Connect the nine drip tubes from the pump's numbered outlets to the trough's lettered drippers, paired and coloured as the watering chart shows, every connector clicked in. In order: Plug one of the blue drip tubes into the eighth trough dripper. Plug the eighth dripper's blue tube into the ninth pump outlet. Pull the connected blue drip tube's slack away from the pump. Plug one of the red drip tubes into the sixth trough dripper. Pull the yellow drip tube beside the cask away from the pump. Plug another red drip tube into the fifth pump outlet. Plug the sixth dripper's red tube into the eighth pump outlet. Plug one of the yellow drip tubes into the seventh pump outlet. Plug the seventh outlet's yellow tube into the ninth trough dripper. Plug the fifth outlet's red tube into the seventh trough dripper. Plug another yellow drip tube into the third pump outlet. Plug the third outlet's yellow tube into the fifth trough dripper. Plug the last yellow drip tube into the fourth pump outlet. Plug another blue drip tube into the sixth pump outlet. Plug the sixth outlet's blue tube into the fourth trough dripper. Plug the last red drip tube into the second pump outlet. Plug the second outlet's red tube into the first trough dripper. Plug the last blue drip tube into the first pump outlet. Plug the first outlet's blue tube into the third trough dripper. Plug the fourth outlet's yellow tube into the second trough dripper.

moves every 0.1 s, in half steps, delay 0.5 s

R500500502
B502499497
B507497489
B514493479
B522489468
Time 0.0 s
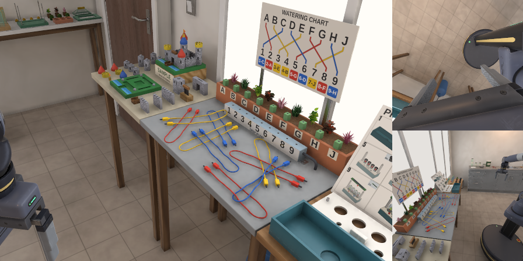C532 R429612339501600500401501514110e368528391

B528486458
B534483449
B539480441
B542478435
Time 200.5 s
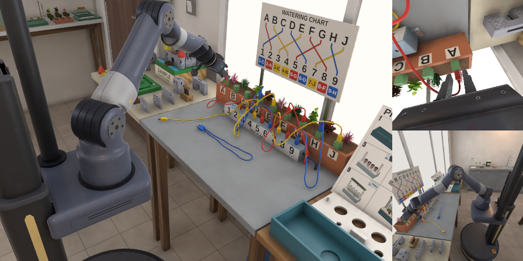C532 R534648602555572543439500579026e469563512

R473470467503510514500
R467468450503520528500
R467476430504528541500
R466488416505534549500
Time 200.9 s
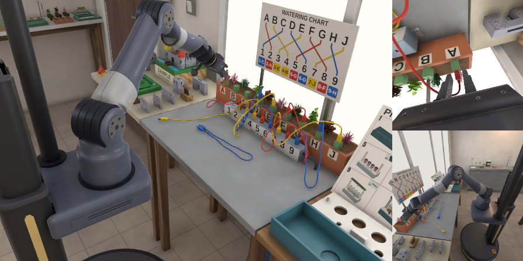C532 R534647602555572543439500579026e469563512

R471504409507538553500
R477514409507536551500
R481522406507536553500
R483526406507536553500
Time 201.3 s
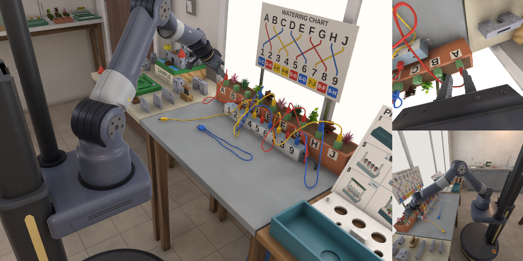C532 R528641594548579539448490585026e466556507

R485528408505536553500
R485530408505536553500
R487530410507536551500
R489532410507536551500
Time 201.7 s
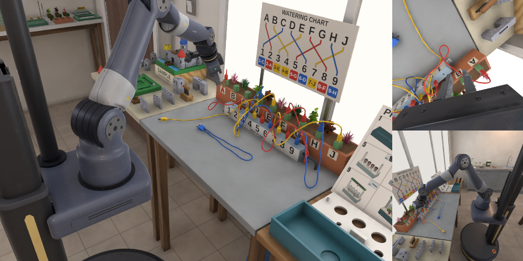C532 R523643575525591533480471594026e467547496

R490532419507536553500
R491530427507536553500
R492526439505536551500
R493522451505534549500
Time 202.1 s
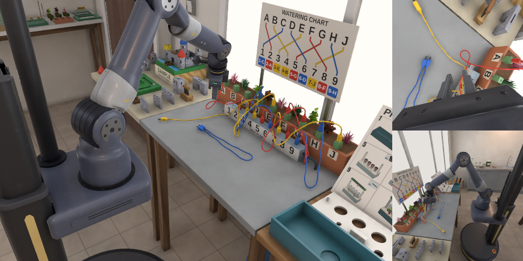C532 R519650555497594534519467592026e473544487

R493520465506530545500
R496516476504526539500
R497510486503520528500
R499506492502512516500
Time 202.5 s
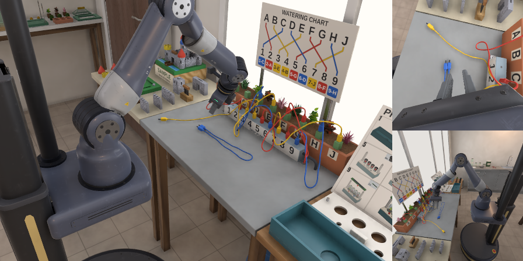C532 R518657538472586543555477580026e483546480

R498504496501506508500
hold
hold
hold
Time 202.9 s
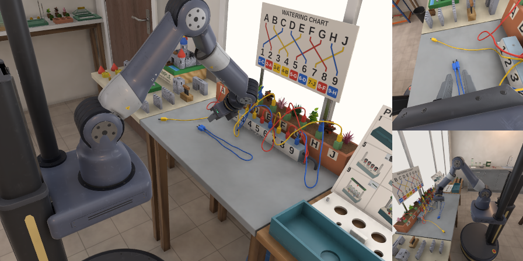C532 R517661531457572554576496565026e493553476

hold
R498498500
R498500500
R498500500
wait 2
R495504508
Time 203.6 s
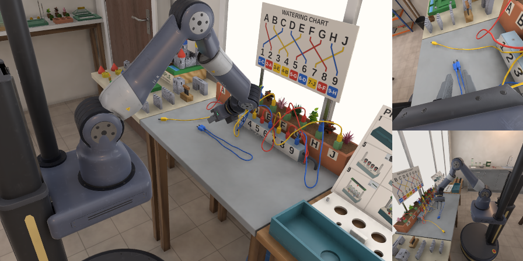C532 R517662531455570556578500562026e496555475

R492512515500498500500
R489524525500496500500
R489534533500496500500
R489542529
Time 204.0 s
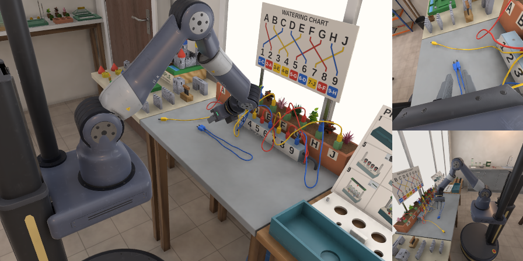C532 R517662531456570556578500562026e496555475

R492544519500498500500
R495538510
R498530504
R500518500
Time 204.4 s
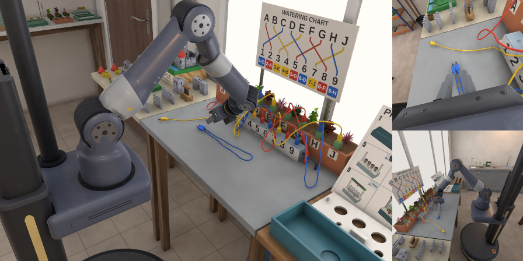C532 R515665534455570556577500563026e497557478

R498510498
R491504493
R485502488
R479502486
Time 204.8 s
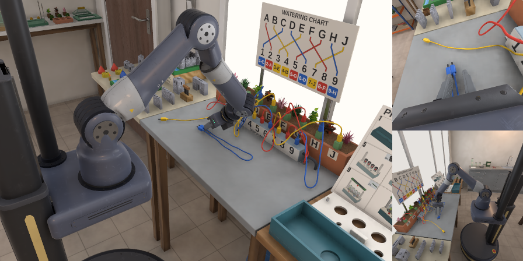C532 R514674539453570555576500565026e500564483

R477502490500498498500
R480502502
R482502514
R486504521
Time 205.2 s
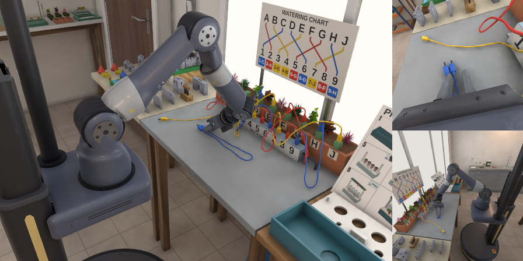C532 R513677539454569555576500564026e501566484

R490506521
R492506515
R495506508500502500474
hold
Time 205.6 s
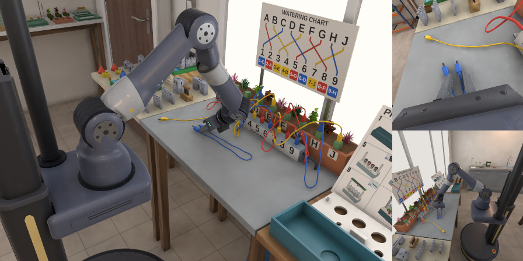C532 R510677539454570555576500565026e499564484

hold
hold
hold
hold
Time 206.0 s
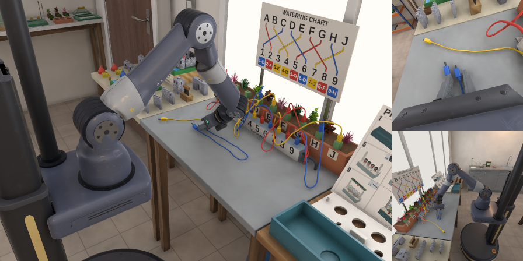C532 R508677542453570554576500565026e498564486

hold
hold
R504490502
R508480505
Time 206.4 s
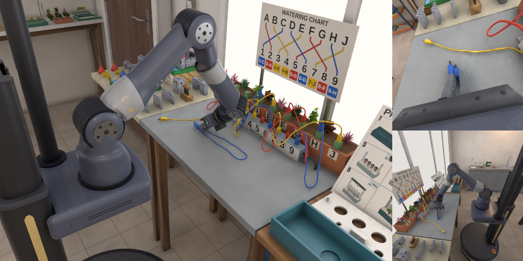C532 R508677542453569554576501565012e498564486

R517486512
R528500517
R523510512
R510510505500500500514
R502506500
hold
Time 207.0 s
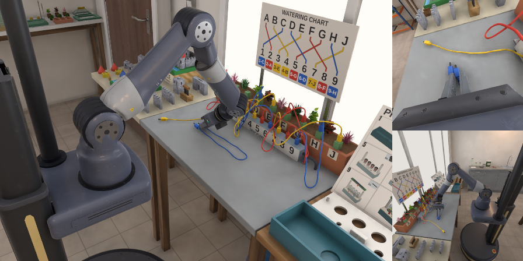C532 R509675543454570555576500565012e497563486

hold
hold
hold
R494498503
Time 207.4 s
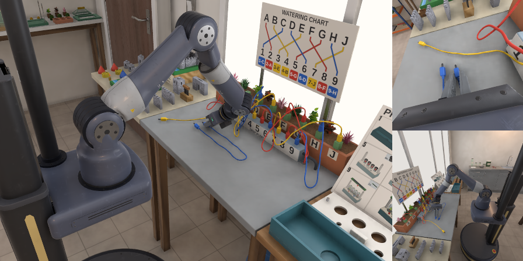C532 R513676545453570555576500565012e499567487

R491498507500502500500
R493502505
R496506502
hold
R498502498502500500475
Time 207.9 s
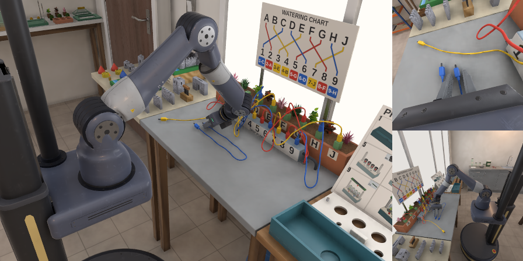C532 R513677546453570555576500565026e500567487

hold
hold
hold
hold
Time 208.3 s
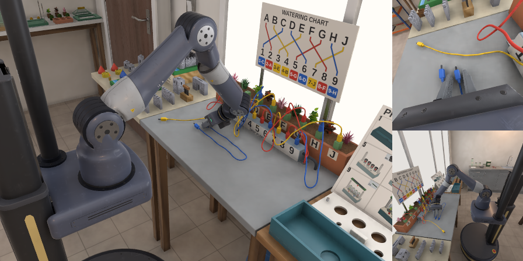C532 R512677547454570555577500564026e499567488

hold
hold
hold
R496492498498498498500
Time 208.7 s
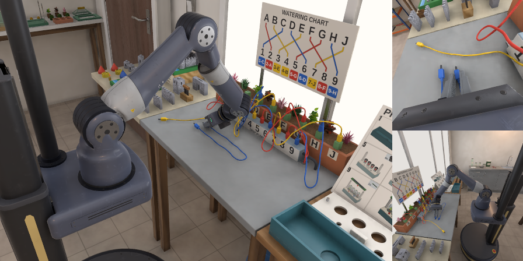C532 R512677547454569556577499564012e499567488

R496480498497494492500
R500464500494484475500
R502450502492474461500
R506440505491468453500
R509434509491468451500
R517436514491468451500
R524440522491468451500
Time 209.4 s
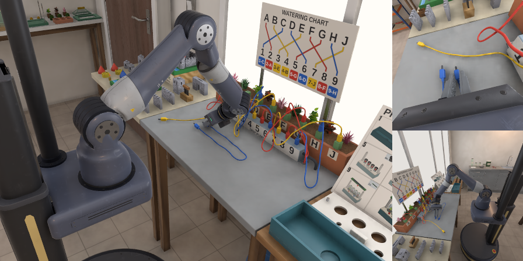C532 R512676547455571554576498565012e498565488

R533452529491468451500
R539460536491468451500
R544468541491468451500
R546478541493468453500
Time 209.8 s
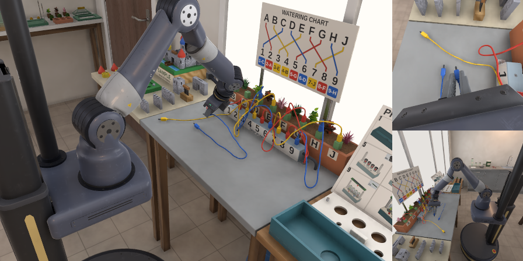C532 R513664548471586541556480581012e485552487

R550488543493468451500
R552498541491468449500
R547512535491468449500
R540522526491468451500
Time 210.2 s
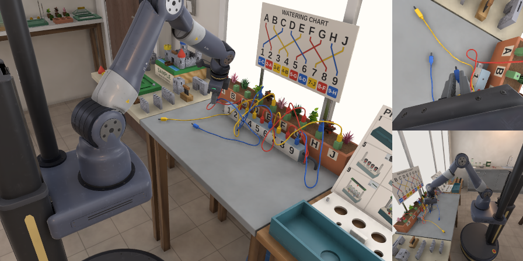C532 R520652555497595531524471593012e475546488

R532526517491470451500
R525526511493470453500
R516522506494472459500
R510516503495478465500
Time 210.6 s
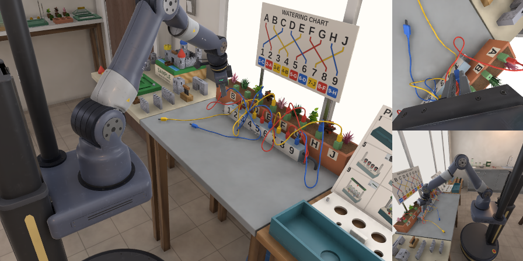C532 R531650565525593527490475596012e473548494

R506510501496486478500
R504506500
R502502498
hold
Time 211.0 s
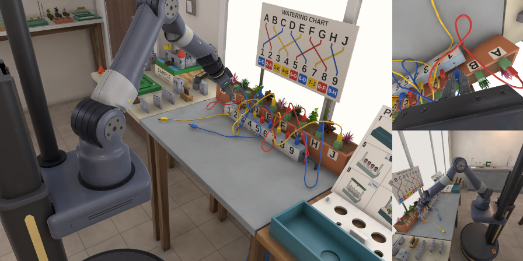C532 R539655570551581530461490592012e472552499

hold
hold
hold
R500496496
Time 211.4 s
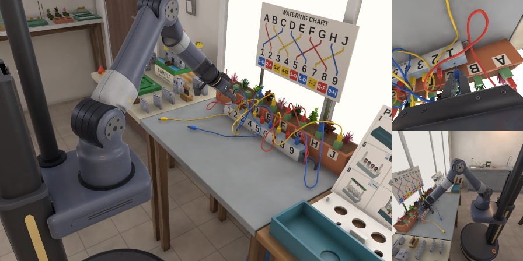C532 R540658571560572534450500587012e472554502

hold
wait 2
R500504496
R500510496
R500512496
